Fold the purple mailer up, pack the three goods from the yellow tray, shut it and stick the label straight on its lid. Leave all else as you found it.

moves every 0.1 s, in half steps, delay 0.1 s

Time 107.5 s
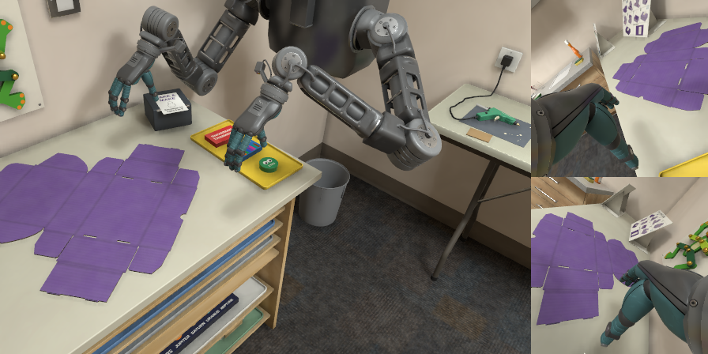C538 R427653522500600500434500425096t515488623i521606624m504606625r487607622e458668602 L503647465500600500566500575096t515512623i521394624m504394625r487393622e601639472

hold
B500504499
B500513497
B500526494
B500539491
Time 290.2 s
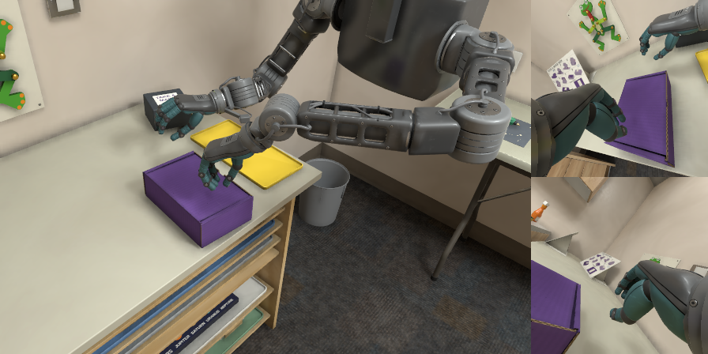C538 R453656497434572476433430474028t515526624i521569625m504569625r487569622e520668600 L490651443494600501598506481008t515465625i521442625m504442625r488441622e605597423

R505504544500556509500e545520449
R507502545500556509500e539510451
R506506547500556509500e530512451
R506502547498556508500e519506451
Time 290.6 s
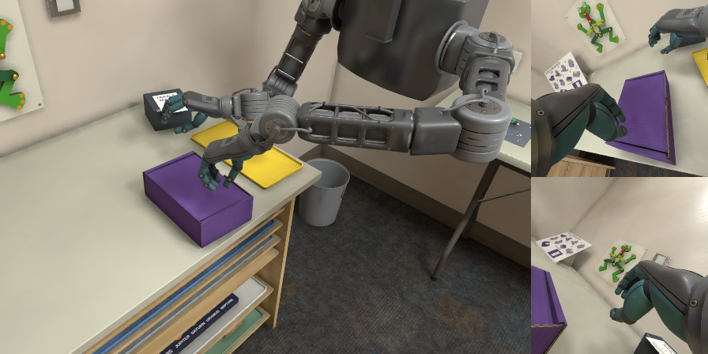C538 R454656506426568499433426498028t515526624i521569625m504569625r487569622e527671593 L490651443494600501598506480008t515465625i521442625m504442625r488441622e605596423

R504504546498554508500e503502454
R504502546498554508500e500498456
R503500548500554509500
R502500549500554509500
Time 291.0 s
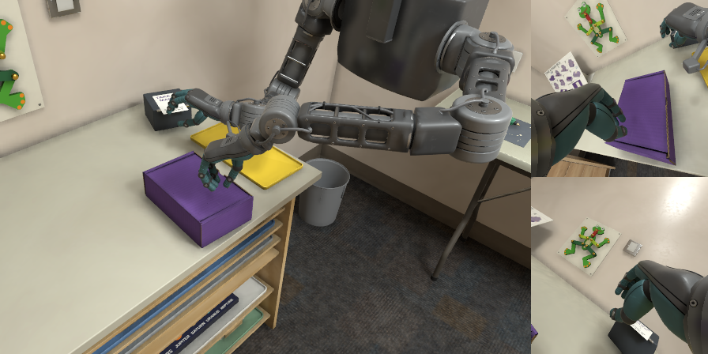C538 R455656519428562530444422527028t515526624i521569625m504569625r487569622e529671582 L490651443494600501598506480008t515465625i521442625m504442625r488441622e605596423

R502502549497554510500
R502502549497554510500
R500500548498556508500
R499500546498552508500e510492450
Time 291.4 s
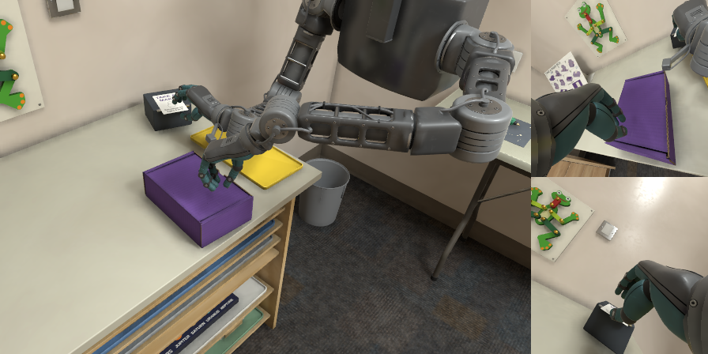C538 R455656530440559555463419547028t515526624i521569625m504569625r487569622e529670573 L490651443494600501598506480008t515465625i521442625m504442625r488441622e605596423

R499500530497532505500e518498464
R503502511500512500500e513500485
hold
hold
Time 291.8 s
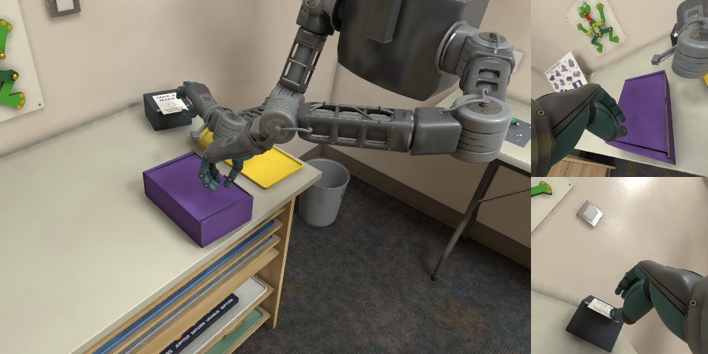C538 R456656534448558562472419552028t515526624i521569625m504569625r487569622e531669568 L490651443494600501598506480008t515465625i521442625m504442625r488441622e605596423

hold
hold
R482530520
R464556539
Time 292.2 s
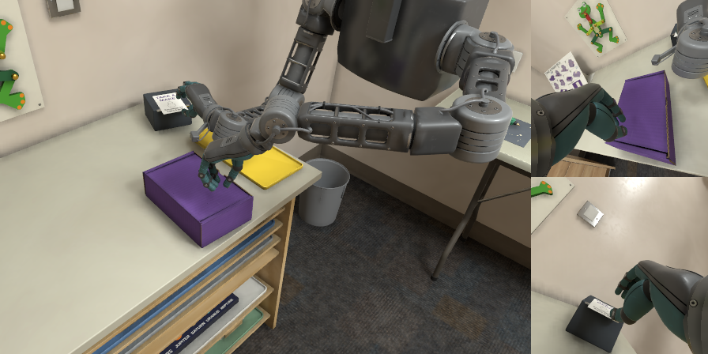C538 R455658535447558562472419552028t515526624i521569625m504569625r487569622e531669569 L490651443494600501598506480008t515465625i521442625m504442625r488441622e605596423

R464556544
R475534532
R487516515
hold
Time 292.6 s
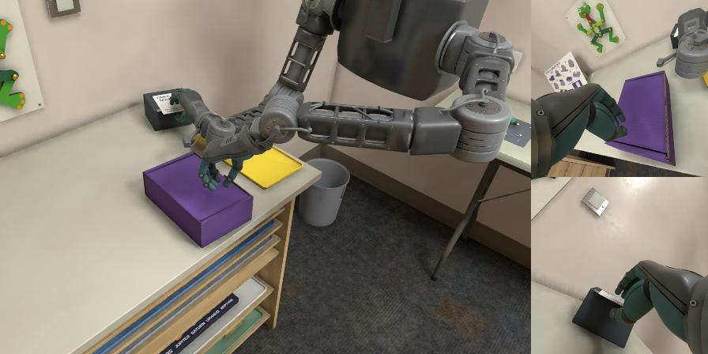C538 R449667542448558562472419552028t515526624i521569625m504569625r487569622e531671574 L490651443494600501598506480008t515465625i521442625m504442625r488441622e605596423

hold
Rt500506500i500496500m500496500r500495500
hold
Rt500506500i500496500m500496500r500495500
Rt500504500i500496500m500496500r500495500
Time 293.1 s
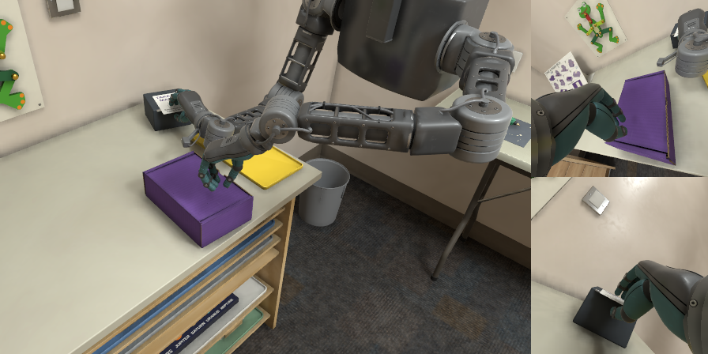C538 R449667542447558562472419552020t515530624i521565625m504565625r487565622e531671574 L490651443494600501598506480008t515465625i521442625m504442625r488441622e605596423

Rt500504500i500496500m500496500r500495500
Rt500504500i500495500m500496500r500495500
Rt500504500i500495500m500496500r500494500
Rt500504500i500495500m500496500r500494500
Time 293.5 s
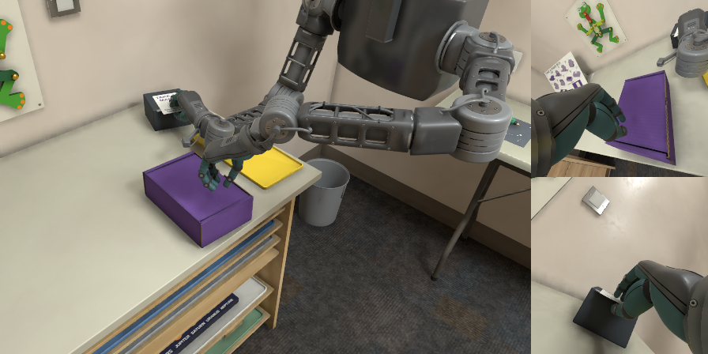C538 R449666542447558562472419552010t515535624i521560625m504561625r487559622e531671574 L490651443494600501598506480008t515465625i521442625m504442625r488441622e605596423

Rt500505500i500495500m500496500r500499500
Rt500505500i500495500m500501500
Rt500501500i500497500m500499500r501497499
Rt501505498i500497499m500497499
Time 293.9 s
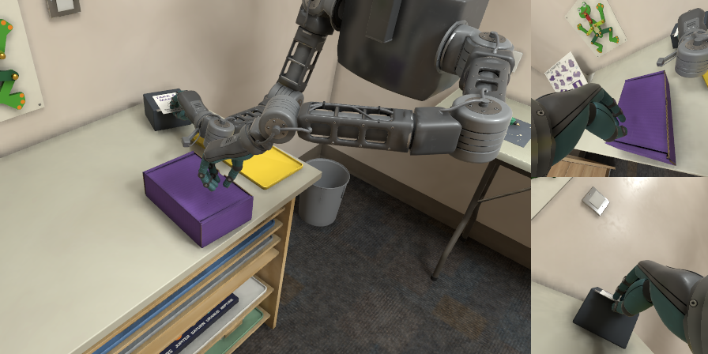C538 R449666542447558562472419552005t515538625i521556626m504559625r487558622e531671574 L490651443494600501598506480008t515465625i521442625m504442625r488441622e605596423

Rt501509496i499495497
Rt501513495i499493497m500496498r500497499
Rt501510496r500496498
Rt501507498i500492497m500495498
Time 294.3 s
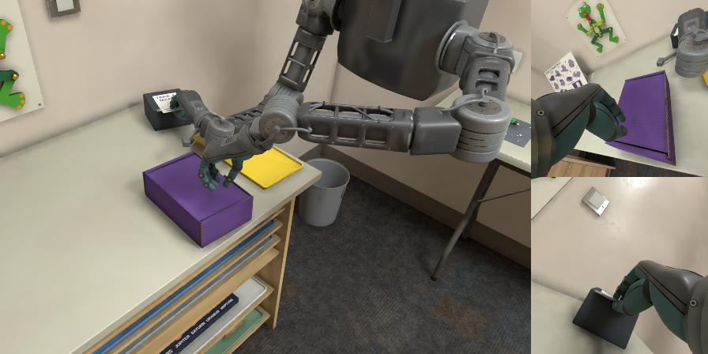C538 R449666542447558563472419551001t515542623i521556625m504559625r487557622e530670574 L490651443494600501598506480008t515465625i521442625m504442625r488441622e605596423

hold
hold
R500460500497500498500r501497499
R502416497
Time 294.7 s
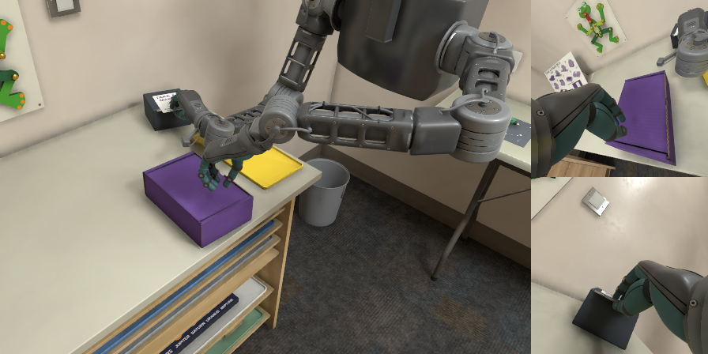C538 R449666542447558563472419551000t515541624i521555625m504558625r487556622e530670574 L490651443494600501598506480008t515465625i521442625m504442625r488441622e605596423

R506392478494500499500
R511406460494496499500t500507497
R512440459497478498500
R513472466500458500500
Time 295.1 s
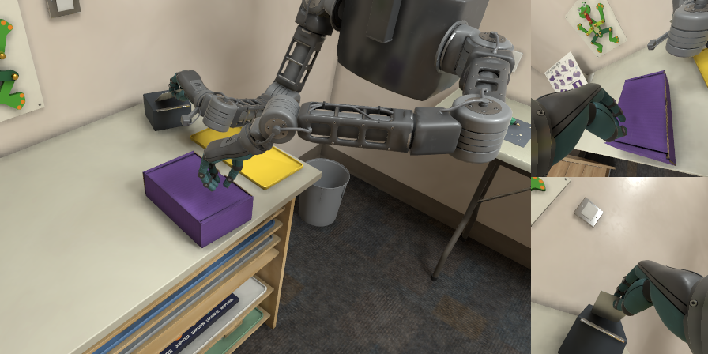C538 R450646537447561559470421554000t515543623i521553624m504555624r488554621e527668569 L490651443494600501598506480008t515465625i521442625m504442625r488441622e605596423

R516492468502450501500
R515494460500450500500
R515494449500450500500e509510542
R515494442500450500500e500506541
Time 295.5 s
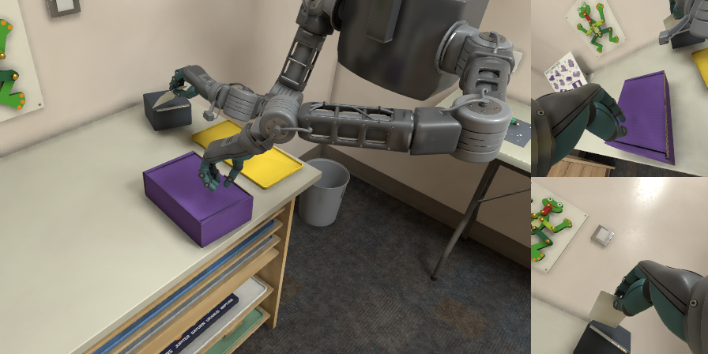C538 R452644530432561541455421542000t515543623i521553624m504555624r488554621e531671575 L490651443494600502598506480008t515465625i521442625m504442625r488441622e605596423

R516496443500450500500e479498545 L500500500
R515496444499452497500e472494546
R514494443499452497500e486498538
R514494443500450500500e501502531
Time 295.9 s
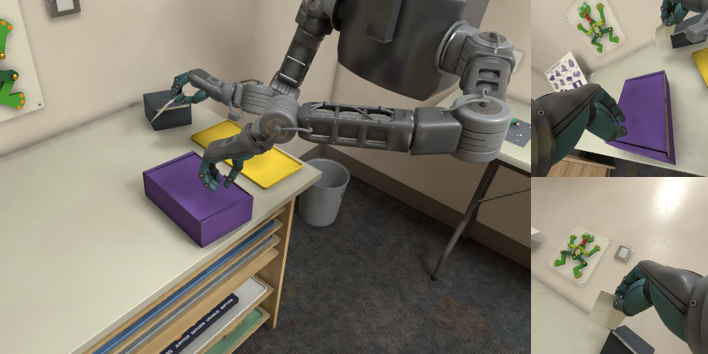C538 R455643515422562512441422522000t515543623i521553624m504555624r488554621e527671586 L490651443494600502598506480008t515465625i521442625m504442625r488441622e605596423

R516496443500450500500
R515496444500450500500
R512492442498450499500t500506498
R509494443498450499500
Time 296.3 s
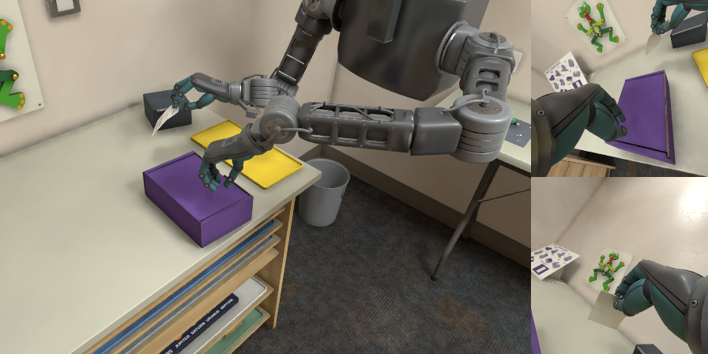C538 R459642502423562484437422499000t515543623i521553624m504555624r488554621e526671592 L490651443494600501598506480008t515465625i521442625m504442625r488441622e605596423

R511494444499452497500
R512494442501452498500e457480531
R510492441500450500500e449474529
R508494445498450499500e447470529
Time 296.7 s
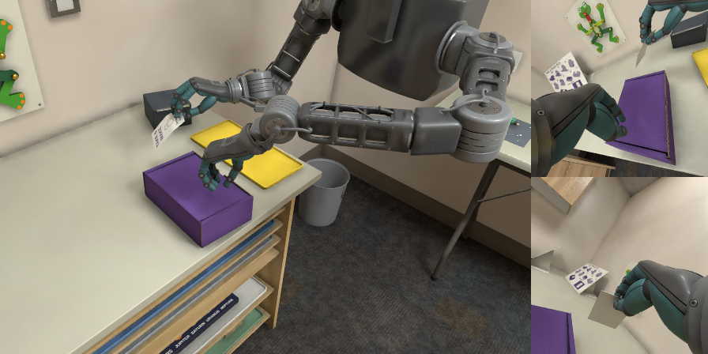C538 R462641489434563459440423478000t515542623i521553624m504555624r488554621e518667598 L490651443494600501598506480008t515465625i521442625m504442625r488441622e605596423

R507496456498450499500
R506496462498452499500
R513496452499462497500
R526498434501476498500
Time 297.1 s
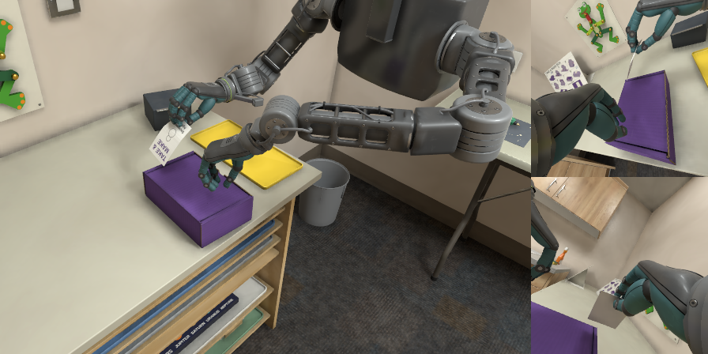C538 R464640479452563439450423460000t515542623i521553624m504555624r488554621e508660603 L490651443494600501598506480008t515465625i521442625m504442625r488441622e605596423

R547502416500488500500
R557508415e519520421
R542506446m500497498
R515502481
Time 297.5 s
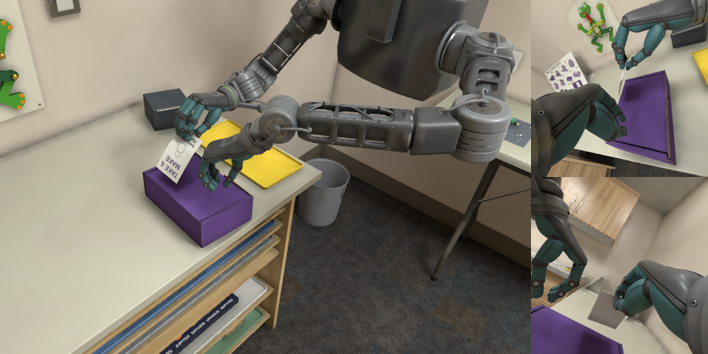C538 R474641463457563436453423456000t515542623i521553624m504555624r488554621e509663589 L491651443494600501598506480008t515465625i521442625m504442625r488441622e605596423

hold
hold
hold
R501500498
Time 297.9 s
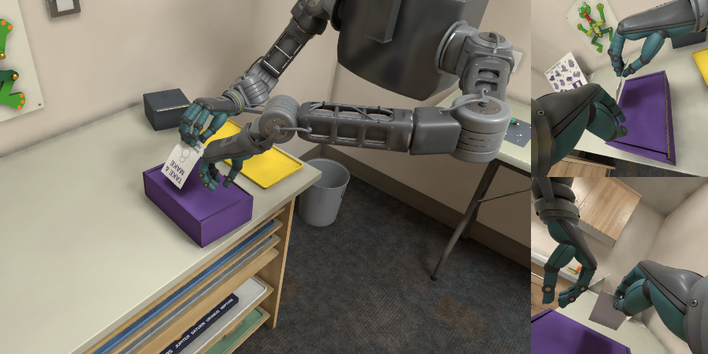C538 R474641463457563436453423456000t515542623i521553624m504555623r488554621e509663589 L490651443494600501598506480008t515465625i521442625m504442625r488441622e605596423

hold
hold
R503514499496498500500 L494502503501504498500
R504526498493496501500 L487502506501510498500
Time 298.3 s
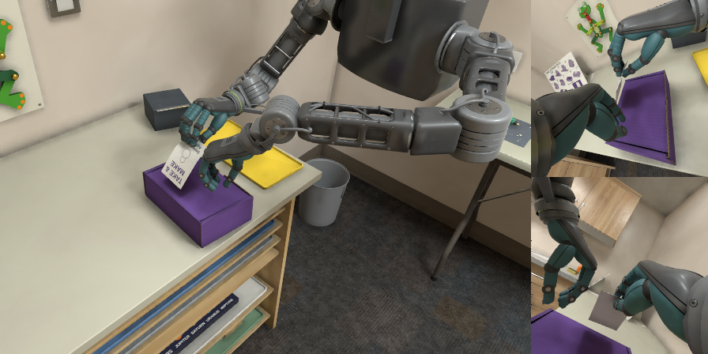C538 R474641462457563435454423456000t515542623i521553624m504555623r488554621e510663589 L490651443494600501598506480008t515465625i521442625m504442625r488441622e604596423

R505534498492496502500 L482504511500512500500
R504532500492496502500 L481502510499512502500
R504532500 L482502508500512500500
R503530502497500501500 L484502507500512500500
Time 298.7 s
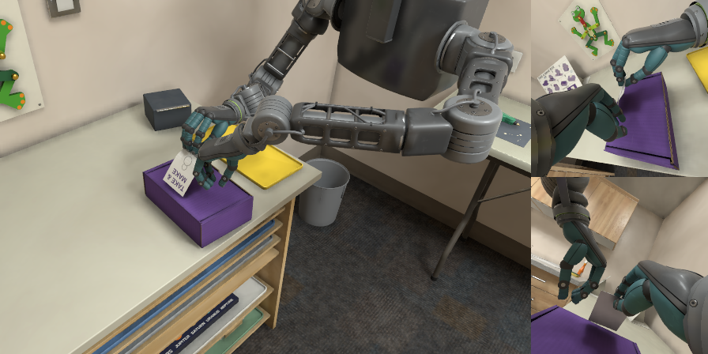C538 R475647462458559431455420459000t515542623i521553624m504555623r488554621e516666592 L487652445494600502596506472008t515465625i521442625m504442625r488441622e600598426

R508526509493500505500 L483504509500512500500
R515526513488500509500 L483502509500512500500
R518530517489500512500e567524515 L483504509500512500500
R518532517490500510500e575524510 L483504509500512500500
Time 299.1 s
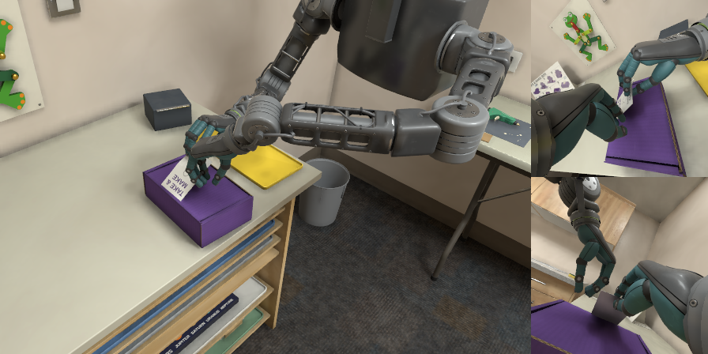C538 R477652463457554428458417463000t515542623i521553624m504555623r488554621e523669594 L484652446495600503593506465008t515465625i521442625m504442625r488441622e597600427

R514534515491500508500e579520503 L482502508500512500500
R512536511492502507500e572516499 L482502508500512500500
R508532509494502506500e557510498 L483504506498512499500
R508528507495500504500e542508499 L484504507500510500500
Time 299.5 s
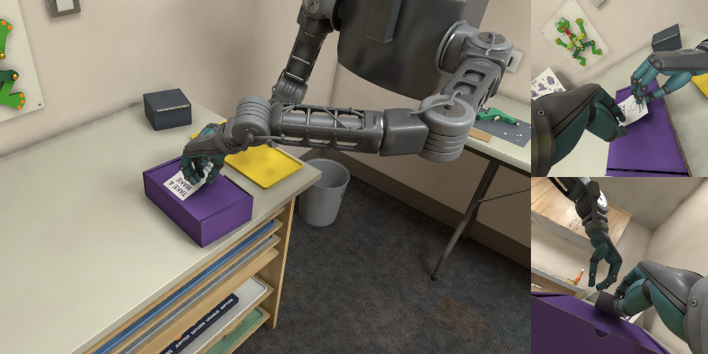C538 R480659466453546425464412469000t515542623i521553624m504555623r488554621e540674595 L480653448496600503590505456008t515465625i521442625m504442625r488441622e591602431

R504516505e523504499 L490500506499506502500
hold
R500500500
hold
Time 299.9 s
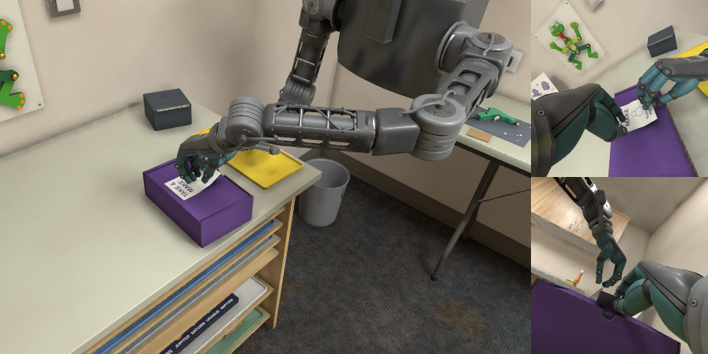C538 R481662467452544424465411471000t515542623i521553624m504555623r488554621e543674595 L478653449495600503588506452008t515465625i521442625m504442625r488441622e589603432

hold
hold
R501498498500502500500e495498502
R503498499500504500500e492498502
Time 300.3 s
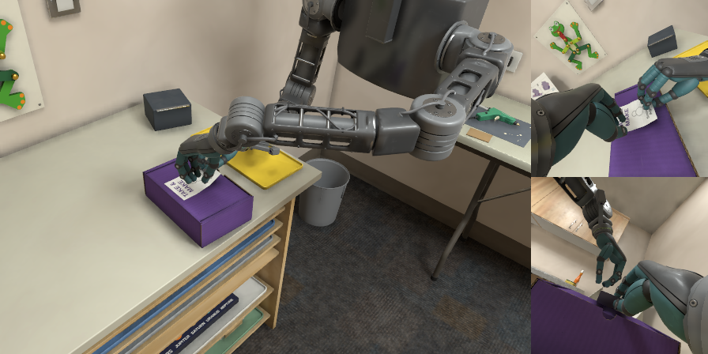C538 R481662467452544424465411471000t515542623i521553624m504555623r488554621e543674595 L478653449495600503588506452008t515465625i521442625m504442625r488441622e590603432

R504500500500504500500e489498503
R505500498500504500500e489498503
hold
hold
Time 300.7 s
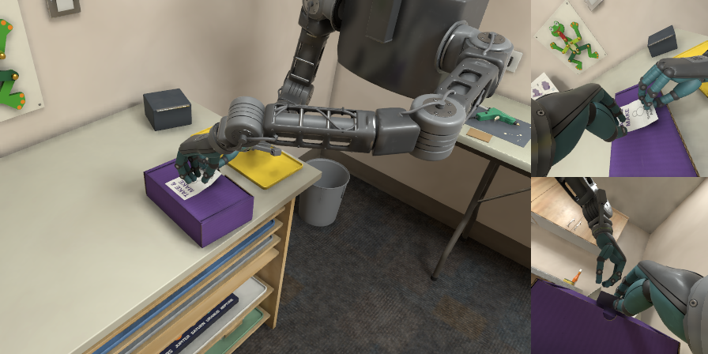C538 R482662467450544425464411472000t515542623i521553624m504555623r488554621e541674595 L478653449495600503588506453008t515465625i521442625m504442625r488441622e590602432

hold
L484504516
L468508532
L458510545
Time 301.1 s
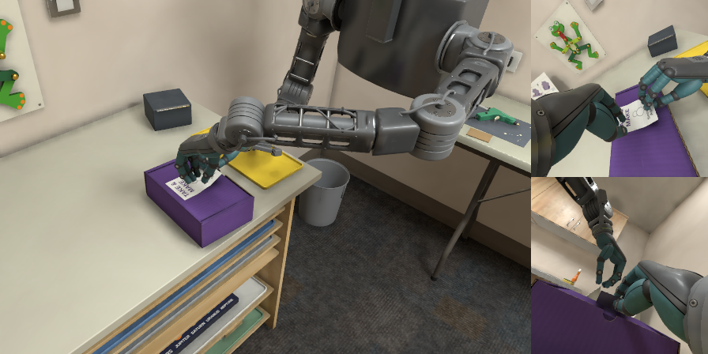C538 R482662467450544425464411472000t515542623i521553624m504555623r488554621e541674595 L476654451495600503588506453008t515465625i521442625m504442625r488441622e586603435

R499500502 L463510541
L476520526
L491532508
L500536500e498510503
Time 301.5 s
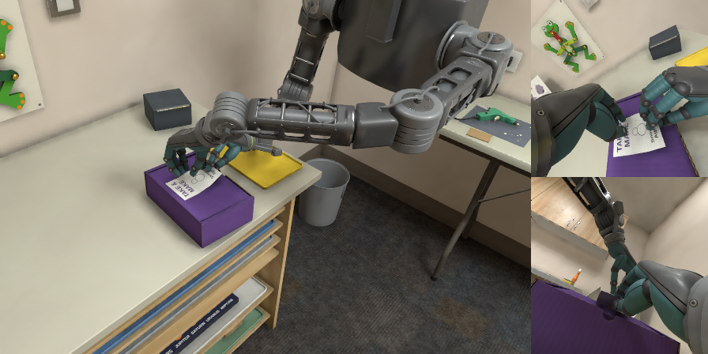C538 R482662467450544425464411472000t515542623i521553624m504555623r488554621e541674595 L470657457495600503588505453008t515465625i521442625m504442625r488441622e581605440

L502532501
L500524500
L500522500
L500520500
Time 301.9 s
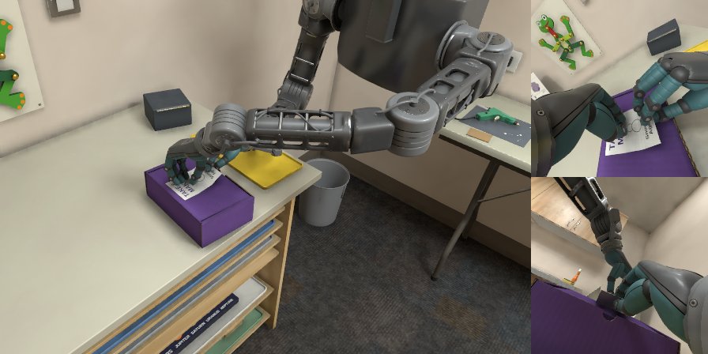C538 R482662467450544426464411472000t515542623i521553624m504555623r488554621e541674595 L470663457495600503588506453008t515465625i521442625m504442625r488441622e581607440

L502522501
L502522501
Lt498499500
L503522502
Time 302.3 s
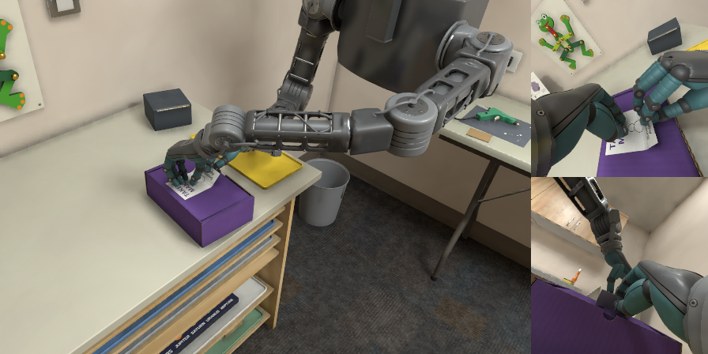C538 R481662467450544426464411472000t514541624i521553624m504554623r488554621e541674595 L469663457495600503588506453009t517465625i521442625m504442625r488441622e581607441

L503522502500500500500t497499499
Rt501506499i499496499 Lt496498499
Rt500502500i500499500m500499500
Rt500499500i500501500m500501500r500501500 L503522502t496498500
Rt500497499i501503499m500504500r500504500 Lt496498500
Rt501496499i500505500m500505500r500505500
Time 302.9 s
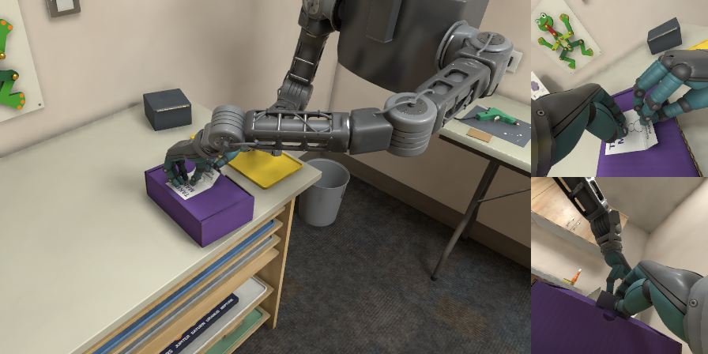C538 R482662467450544425464411472000t514539624i521554625m504555623r488554621e541674595 L470663457496600503588505453008t516465624i521442625m504442625r488441622e580607441

Rm500502500r500504500 Lt495498500
Rt501498500
hold
Lt495498500
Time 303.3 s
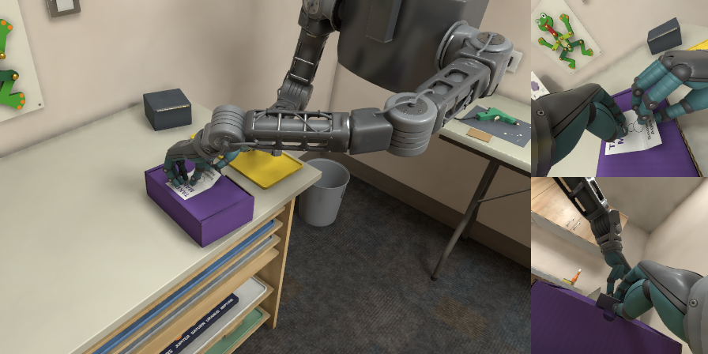C538 R482662467450544425464411472008t514535624i521558625m504558623r488559621e541674595 L470663457496600503588505453008t516465624i521442625m504442625r488441622e580607441

hold
hold
Rt501501500
Lt495498499
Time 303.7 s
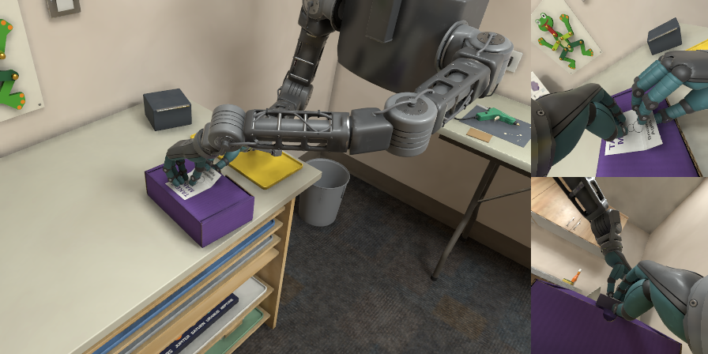C538 R482662467450544425464411472008t514535624i521558625m504558623r488559621e541674595 L470663457496600503588505453008t515465625i521442625m504442625r488441622e580607441

hold
hold
R502500504
hold
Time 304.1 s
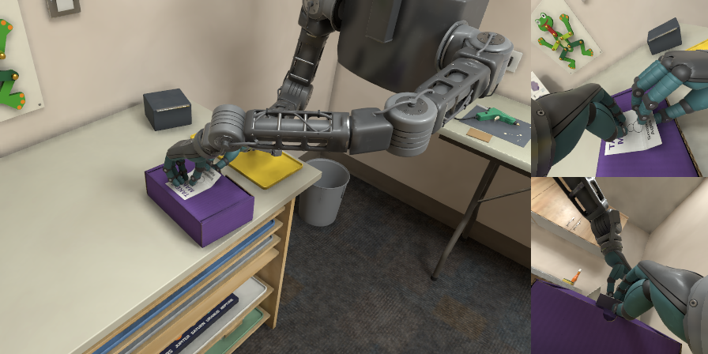C538 R482662467450544425464411472008t514535624i521558625m504558623r488559621e541674595 L470663457496600503588505453008t515465625i521442625m504442625r488441622e580607441

Rt502501499
hold
Rt502502499 Lt495498499
hold
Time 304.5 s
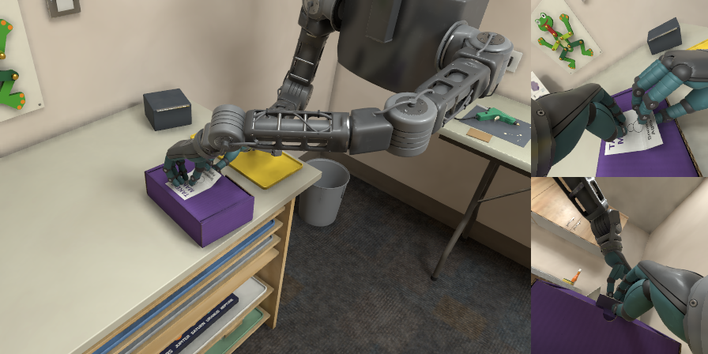C538 R482662467450544425464411472009t514534624i521558625m504558623r488559621e541674596 L469663457496600503588505453007t514463624i521442625m504442625r488441622e580607441

R504498505
R508498507t501503500e490498510
R512496511e488498516 Lt497500500
R516496516e498498520
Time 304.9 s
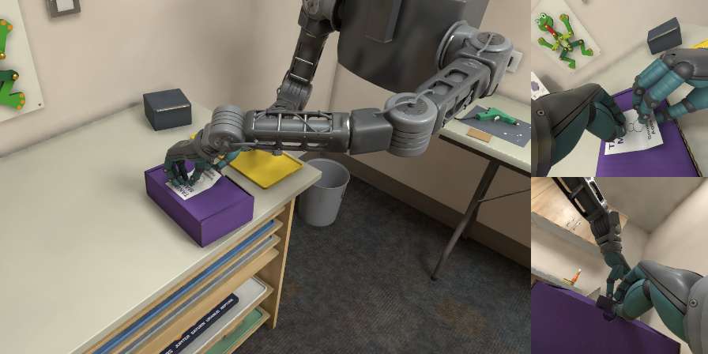C538 R482661467450544425464411472010t514533625i521558625m504558623r488559621e540674597 L469663457495600503588505453007t514464624i521442625m504442625r488441622e581607441

R522496522e511498522 Lt497500500
R530494528t502506498e515498527 Lt496500500
R531498531502500501500t500499500i500501500m500501501r500502500
R529494530t500496500i500502500m500503501 Lt497502501
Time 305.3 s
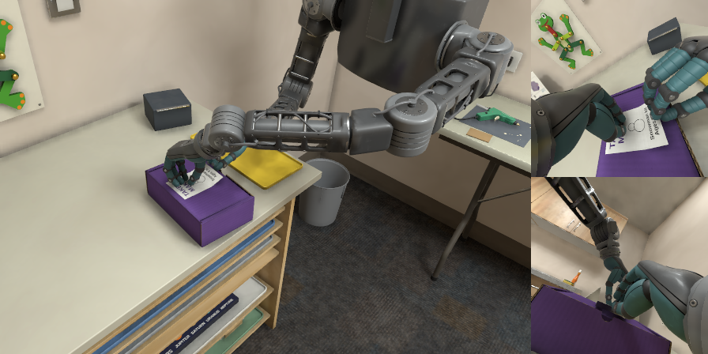C538 R487660472450544425464411472006t515537623i521559625m504558623r488560621e542673602 L470663457495600503588505453006t514462623i521442625m504442625r488441622e581607441

R527484538t500485501i500513501m500514502r500513501 Lt498503501
R524466555t500486501i500513501r500511501
R508452567r500509500 Lt498504501
R488444567
